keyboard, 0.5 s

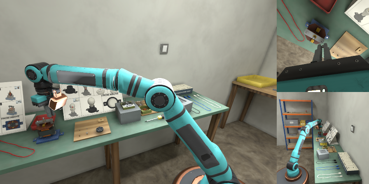R -450 376 572, -2 100 0, 36 1 93, 8. Camera 521, 1 39 92, 100 -2 0

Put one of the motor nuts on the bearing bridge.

> d1 f7 x3
